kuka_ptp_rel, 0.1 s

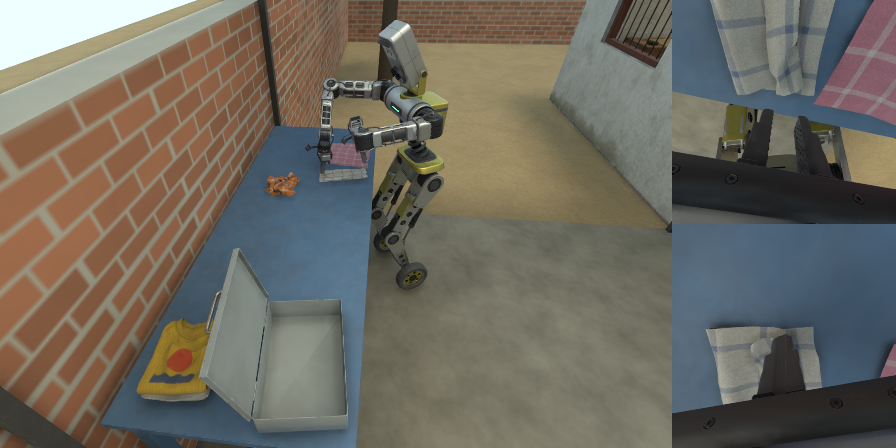R joints 93 29 -122 98 -98 58 75, 451 -130 24, 10 0 -99, -6 -100 0, 0. L joints 83 -5 -101 102 95 -83 81, 229 -78 82, -21 11 -97, -43 -90 0, 24. Torso joints 398. Base. Camera 879 1426 1013, -23 -73 -65, -95 32 -1

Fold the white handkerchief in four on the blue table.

R: PTP_REL {A1 0.14, A2 0.14, A3 0.10, A4 0.10, A5 0.14, A6 0.14, A7 -0.14}
